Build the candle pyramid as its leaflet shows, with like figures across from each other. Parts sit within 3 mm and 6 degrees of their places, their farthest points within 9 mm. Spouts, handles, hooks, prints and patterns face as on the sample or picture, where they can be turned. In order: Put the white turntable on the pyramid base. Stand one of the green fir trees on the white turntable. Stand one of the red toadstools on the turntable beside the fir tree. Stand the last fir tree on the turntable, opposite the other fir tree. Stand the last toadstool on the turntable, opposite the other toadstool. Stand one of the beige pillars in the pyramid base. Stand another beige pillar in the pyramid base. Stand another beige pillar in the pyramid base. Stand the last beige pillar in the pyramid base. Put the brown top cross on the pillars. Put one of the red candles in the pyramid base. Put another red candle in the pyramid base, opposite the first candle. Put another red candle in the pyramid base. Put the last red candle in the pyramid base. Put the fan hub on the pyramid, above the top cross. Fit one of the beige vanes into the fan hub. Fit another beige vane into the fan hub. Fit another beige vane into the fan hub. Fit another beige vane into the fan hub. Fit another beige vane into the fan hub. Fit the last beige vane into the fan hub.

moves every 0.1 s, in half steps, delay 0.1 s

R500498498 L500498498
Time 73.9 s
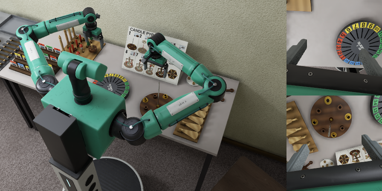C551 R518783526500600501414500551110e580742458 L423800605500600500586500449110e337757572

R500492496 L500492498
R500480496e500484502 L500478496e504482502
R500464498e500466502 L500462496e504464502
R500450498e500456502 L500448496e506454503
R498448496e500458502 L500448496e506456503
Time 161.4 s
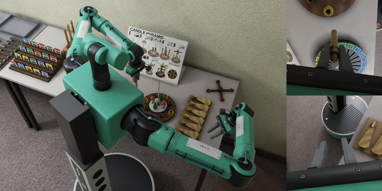C551 R587820448433573486479500598030e594761370 L493818538499600501428500430018e432747601

L553506426e609504476
L541510440e583504479
L522518464498500498500
L508526485
L498520498
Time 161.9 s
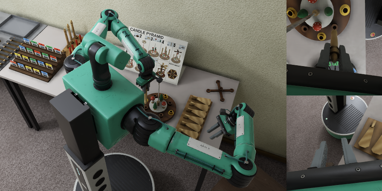C551 R587820448433573486479499598030e594760370 L505820523500600500428500430018e451749596

hold
hold
hold
hold
hold
L494500501
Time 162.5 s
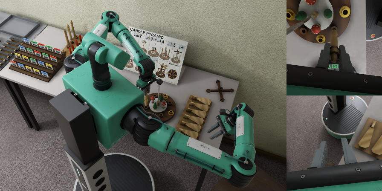C551 R587820448433573486479500598030e594760370 L505823522500600500428500430018e452751596

hold
hold
hold
L496506500
L496514500500500498500
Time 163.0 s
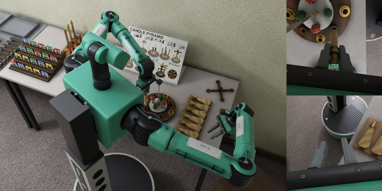C551 R587820448433573486479500598030e594760370 L504824522500600500428500430018e451751596

L496516500
L496516500
L498516500
L498516502
L498518502
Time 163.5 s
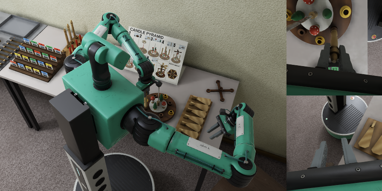C551 R587820448433573486479500598030e594760370 L504828522501600500428500430018e451754596

L496522500
L496526500
L496526502
L498512502
L496504502
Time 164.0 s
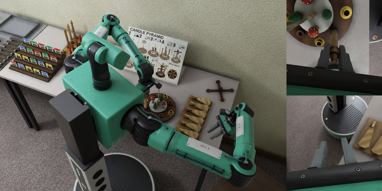C551 R587820448433573486479500598030e594760370 L504831522501600500428501430018e451756596

L496502502
hold
hold
L496498500500500500500
hold
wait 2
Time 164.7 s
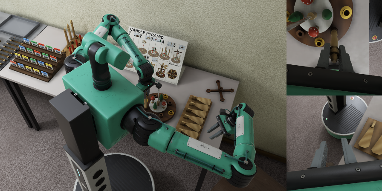C551 R587820448433573486479500598030e594761370 L504831522501600500428501430018e451756596

L498498500500500500514
hold
hold
hold
hold
L496484500
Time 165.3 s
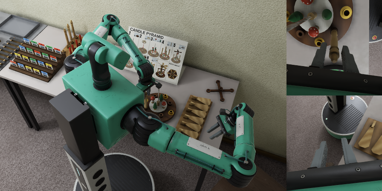C551 R587820448433573486479500598030e594760370 L504831522501600500428501430032e451756596

L496462502
L493446507
L486440513500500500504
L470454531
L451476555
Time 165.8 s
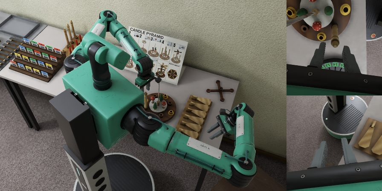C551 R587820448433573486479500598030e594760370 L503820524501600500428501430036e448750597

L435492573
L426496580e373492516
L424498582e366492507
L426498584e359498498
L426498584e358502488
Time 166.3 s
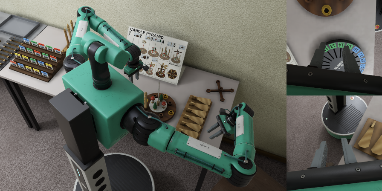C551 R587820448433573486479500598030e594760370 L485818545501600499428501430036e417747602

L424498584
L424498584
L426498584
L426498582502500502500
L426498582
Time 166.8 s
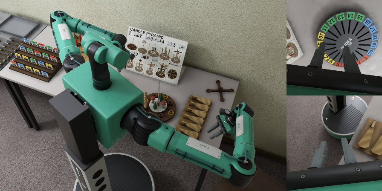C551 R587820448433573486479500598030e594760370 L464817570501600499428500430036e374750593

L426498584
L426498584
L426498582
L426498582
L426498582
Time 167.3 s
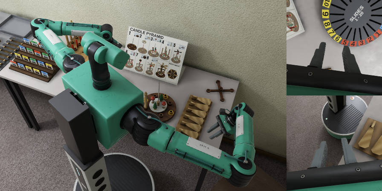C551 R587820448433573486479500598030e594760370 L444817592501600499428500430036e352752579

L426498582
L424498582e468508466
L424498580e473510471
L425498578e479508475
L422496580e484504480
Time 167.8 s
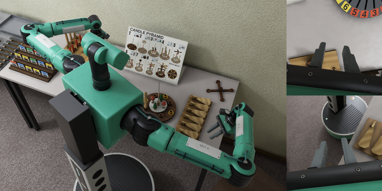C551 R587820448433573486479500598030e594761370 L424817615501600499428500430036e343754569

L421498577e489504487
L421498575e493504491
L421498575
L419498575
L419498573
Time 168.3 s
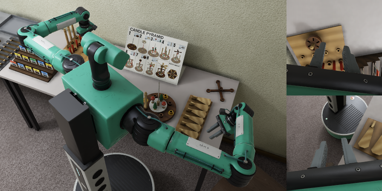C551 R587820448433573486479500598030e594761370 L402817636501600499428500430036e340755567

L419496573
L419496573
L417496573
L417496571502500502500
L419496571
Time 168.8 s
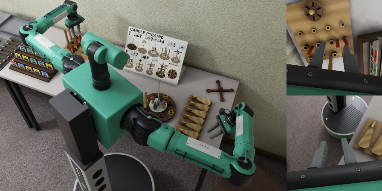C551 R587820448433573486479500598030e594761370 L382817654501600499428500430036e343754569

L417496571
L419498571
L428498564
L439500553
L462508536
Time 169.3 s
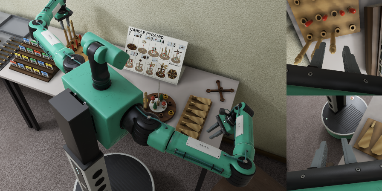C551 R587820448433573486479500598030e594761370 L360817674501600499428500430036e355752581

L482520516
L496516504
Le506496505
L502498498
hold
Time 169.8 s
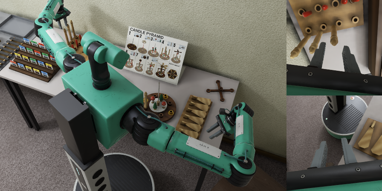C551 R587820448433573486479500598030e594760370 L357820676500600500428500430036e359752584

hold
L502512496
L503530494502498500500
L502544496
L500552496
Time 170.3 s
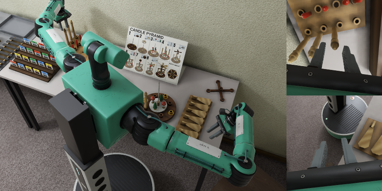C551 R587820448433573486479500598030e594760370 L358826676500600500429500430036e359754584

L500544496
L500528498
L500510498
hold
hold
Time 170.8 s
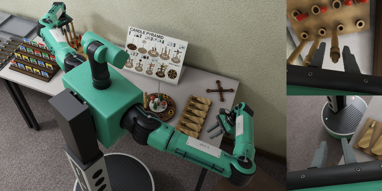C551 R587820448433573486479500598030e594760370 L358834676500600500429500430036e361755586

L500496498500500500464
hold
hold
hold
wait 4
L503496494
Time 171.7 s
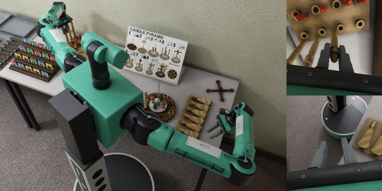C551 R587820448433573486479500598030e594760370 L358834676500600500429500430018e362755586

hold
hold
hold
L500492498
L498484498
L498472498
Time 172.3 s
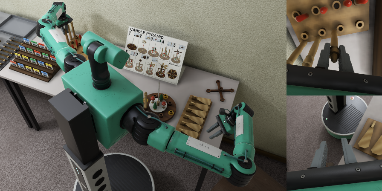C551 R587820448433573486479500598030e594760370 L358833676500600500429500430018e361755585

L498458496
L503436494
L507418491
L522418480
L540428466
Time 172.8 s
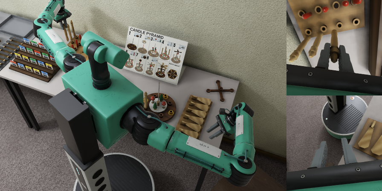C551 R587820448433573486479500598030e594760370 L358820675500600500429500430018e357752582

L562452449
L578476435
L585492427
L587500426
L589504428
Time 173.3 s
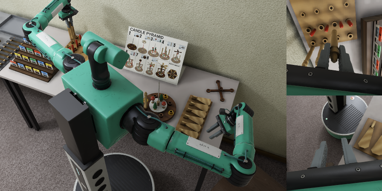C551 R587820448433573486479500598030e594760370 L375809662499600501429500430018e346751573

L589506428
Re500500502 L589506428e493508493
L587506426
L589506428
L587506426
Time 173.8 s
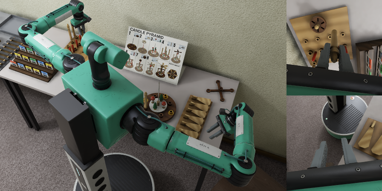C551 R587820448433573486479500598030e594760370 L399811643499600501429500430018e342752569

L589506426
L589506428
L587506428
L587504428
L587504428
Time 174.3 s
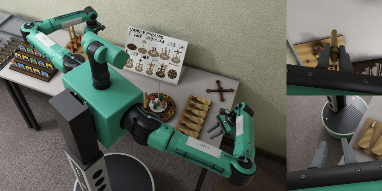C551 R587820448433573486479500598030e594760370 L422812624499600501429500430018e345752572

L587504429
L587504429
L587504429
Re502502502 L585504429e561494545
L585504427
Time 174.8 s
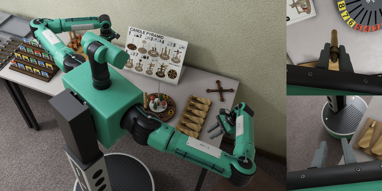C551 R587820448433573486479500598030e594760370 L448814603499600501429500430018e359751584

L585502429
L585506429
L587504429
L587504428e602498544
L585504427498502498500e606498538
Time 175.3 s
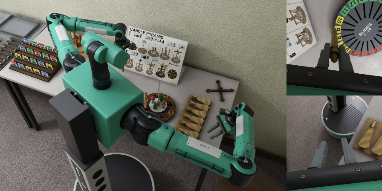C551 R587820448433573486479500598030e594760370 L472815584499600501429500430018e383751597

L585504429e609500531
L585504429e616502525
L585504429e621502518
L585504429e620504510
L585504429e623506502
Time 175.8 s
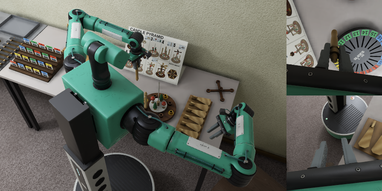C551 R587820448433573486479500598030e594760370 L495817565500600500428500430018e414751602

L585502429
L582504431
L569506442
L554510454
L531518471
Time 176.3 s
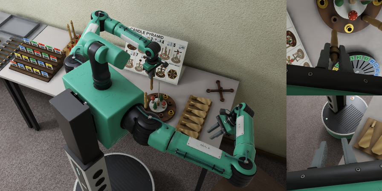C551 R587820448433573486479500598030e594760370 L515819549500600500428500430018e438753600

L512526487
L500518498
L498506500500500500500
hold
hold
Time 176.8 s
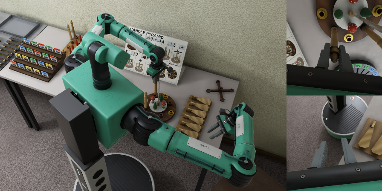C551 R587820448433573486479500598030e594760370 L520823545500600500429500430018e445756598

hold
hold
L496498504e500494500
L494500503
hold
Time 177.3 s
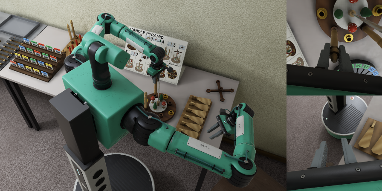C551 R587820448433573486479500598030e594760370 L520823545500600500429500430018e444755599

L496498502
hold
hold
L496506500
L494514501500500498500
L494516501
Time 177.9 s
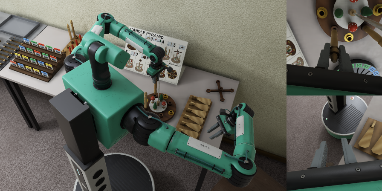C551 R587820448433573486479500598030e594760370 L519824546500600500428500430018e444756599

L496516500
L496516500
L498516500
L498518500
L498522500
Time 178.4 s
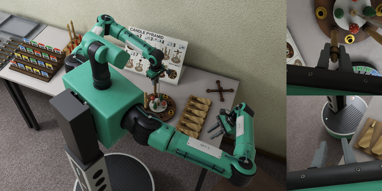C551 R587820448433573486479500598030e594760370 L519828546500600500428500430018e444759599

L496528502
L496528502
L496516502
L496504502
L496502502
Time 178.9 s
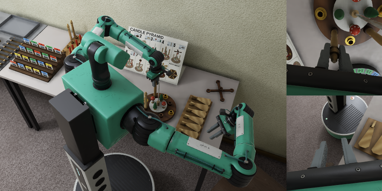C551 R587820448433573486479500598030e594760370 L519831546501600500429501430018e444760598

hold
hold
L496498500
L496498500500500500500
hold
hold
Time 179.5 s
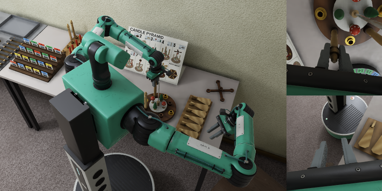C551 R587820448433573486479500598030e594760370 L519831546501600500429500430018e444760598

L498498500500500500515
hold
hold
hold
hold
L498484500
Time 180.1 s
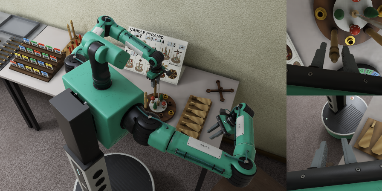C551 R587820448433573486479500598030e594760370 L519831546501600500429500430033e444760598

L498464500
L493448505500498500500
L487440511500496500503
L469452527498488498500
L451474545496480498500
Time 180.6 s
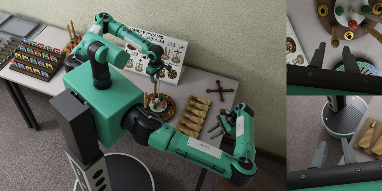C551 R587820448433573486479500598030e594760370 L517819548501600500432501427036e439755600

L434490563496472498500e401492517
L427496572496468496500e388494511
L423498576496466496500e381498504
L423496576498466496500
L423500576498466496500
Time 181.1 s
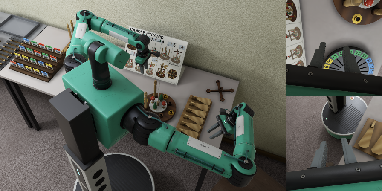C551 R587820448433573486479500598030e594760370 L498818567506600497455500410036e408753602

L423498576499466494500
L423498576499468494500
L423498576498468496500
L423498576498466496500
L425498576499466494500e412492464
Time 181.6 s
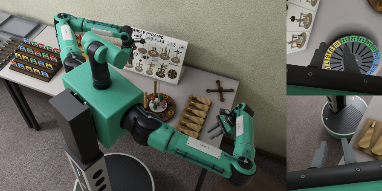C551 R587820448433573486479500598030e594760370 L480817586511599498482500402036e384754597

L425496578501466494500e418492460
L423496578501466494500e428494461
L423498576501466494500
L425498576503466494500
L425498576502466496500
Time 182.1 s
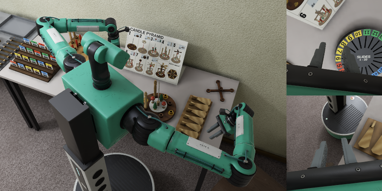C551 R587820448433573486479500598030e594760370 L459817607517598502514500401036e361752586

L423496578502468496500
L423496578503468494500
L423498576503466494500
L423498576503466494500
L423496578504466496500
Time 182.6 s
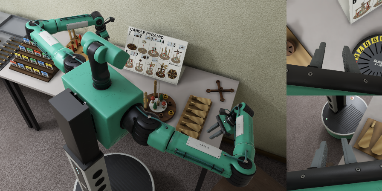C551 R587820448433573486479500598030e594760370 L437817630521597510547499412036e348751575

L423496578504466496500
L423496576504466496500
L423496576505466494500
L423496578504466496500
L423496578504466496500
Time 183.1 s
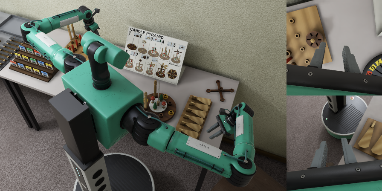C551 R587820448433573486479500598030e594760370 L416816652520596520572500431036e344751571

L423496578506468497500
L421496575506468497500
L423496576506466497500
L423496576506466499500
L423496578506466499500
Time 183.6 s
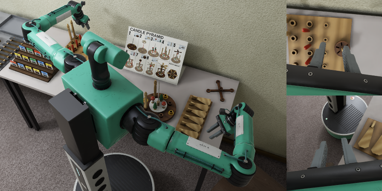C551 R587820448433573486479500598030e594760370 L397816671516595528588499453036e346751573

L423496578508466499500
L421496575508466499500
L421496575506466499500
Re504500502 L423494576506466501500e553504542
L432496567506470501500e557500543
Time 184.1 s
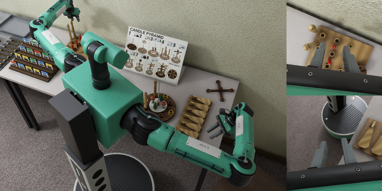C551 R587820448433573486479500598030e594760370 L374816694506593537599499486036e356753582

L445494556508476501500
L464510534506484503500
L482520514
L496516504502498500500
hold
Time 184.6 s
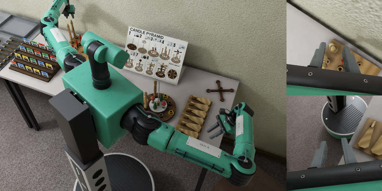C551 R587820448433573486479500598030e594760370 L365819703500591541600500499036e365754588

L502498496500500500500
hold
hold
L500512496
L500532496
L500548496
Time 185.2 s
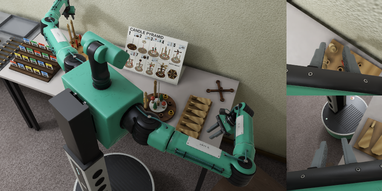C551 R587820448433573486479500598030e594760370 L365823703501591541600500499036e366756589

L500556496
L500546496
L500528496
L498510496
hold
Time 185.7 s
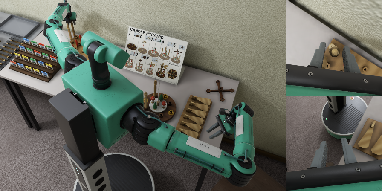C551 R587820448433573486479500598030e594760370 L365834703501591541600500499036e369760590

L500496498
L500496498500500500465
hold
hold
hold
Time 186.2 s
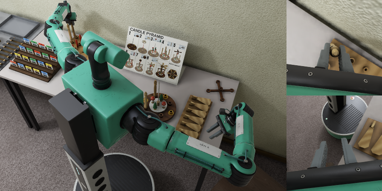C551 R587820448433573486479500598030e594760370 L365834703501591540600500499018e369760590

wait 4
L503496494
L505494494
hold
L500496496
hold
hold
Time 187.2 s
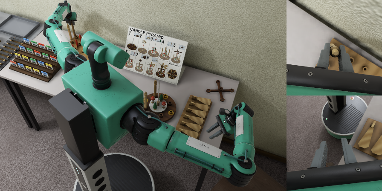C551 R587820448433573486479500598030e594760370 L366833702501591541600500499018e369759590

L498492498
L498486498
L498472498
L498458498
L503436494
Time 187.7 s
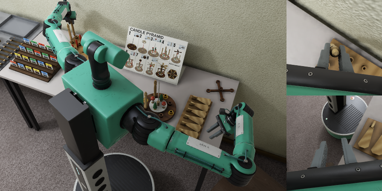C551 R587820448433573486479500598030e594760370 L365830703500591540600500499018e368758589

L509420491
L521416478
L540424464
L560446449
L574472434
